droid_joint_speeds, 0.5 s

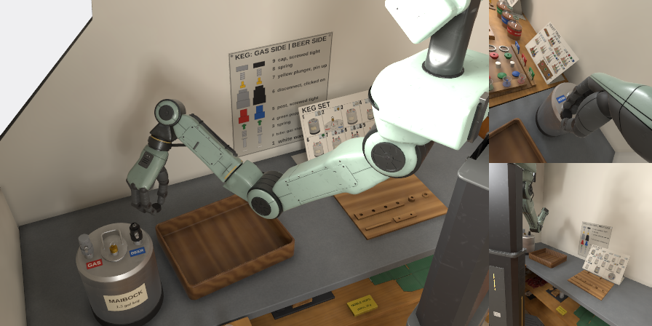R joints -7 40 82 40 -112 -65, 651 197 1105, -1 -1 -100, -3 100 -1, 20, tips 19 34 149, 31 74 150, 8 72 150, -13 52 69. Torso joints 759. Base. Camera -234 819 2115, 51 -58 -64, -76 -64 -3

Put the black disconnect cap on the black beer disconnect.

[-0.19, 0.24, -0.40, -0.01, 0.07, -0.18, 0.95, 0.000, 0.000, 0.000, 0.000, 0.000, 0.000, 0.000, 0.000, 0.000, 0.000, -0.001, -0.002, 0.000, 0.000, 0.000, 0.000]
